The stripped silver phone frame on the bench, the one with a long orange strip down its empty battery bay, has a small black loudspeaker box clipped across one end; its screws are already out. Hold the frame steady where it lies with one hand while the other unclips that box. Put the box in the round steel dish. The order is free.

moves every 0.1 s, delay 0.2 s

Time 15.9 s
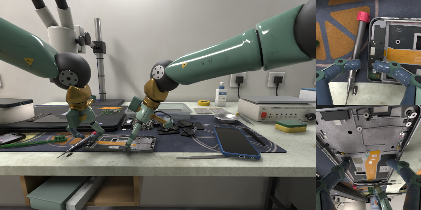C513 R488542336453588504491500400041t500474596i500526596e557488298 L461542336494593535599510491012t500511584i500488585e421472285

hold
L501499499
Rt500500499
Rt500500499
Rt500500501 L503499500t500503500i500497500
Rt500500501 L506500501500500499500
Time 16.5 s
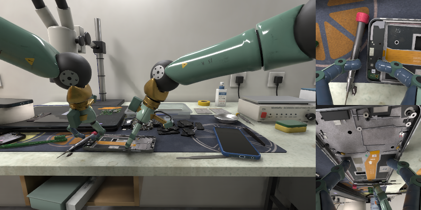C513 R488542336453588504491500400041t500474596i500526596e557488298 L462542336494593535599510491013t500512585i500488585e422472285

L506501502500500497500
L504501505499500496500
L503501505500500497500
L502501504500500499500
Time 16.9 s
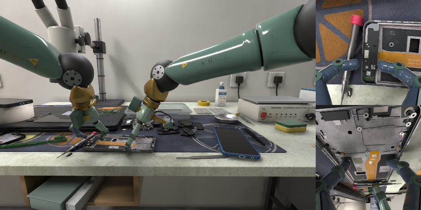C513 R488542336453588504491500400041t500474596i500526597e557488298 L463543337496594535599507491019t500515585i500485585e423473286

hold
hold
hold
L502501500t500494500i500505500
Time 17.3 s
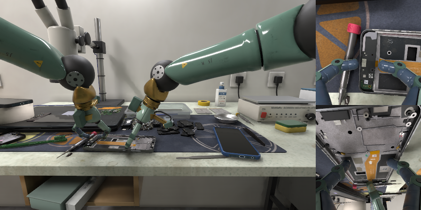C513 R488542336453588504491500400041t500474596i500526597e557488298 L464543339498594534599505491019t500516585i500485585e423474287

L503501500
L502500500i500505500
Lt500497500i500501500
L501500499t500501500
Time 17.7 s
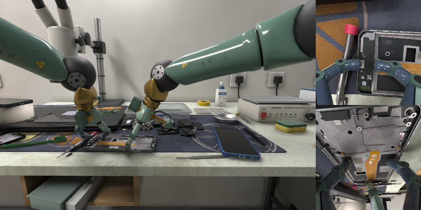C513 R488542336453588504491500400041t500474596i500526597e557488298 L464544339498594534599505491011t500510585i500488585e424474287

Lt500500498i500505497
Lt500499497i500507496
L501498499
Lt500497499i500507497
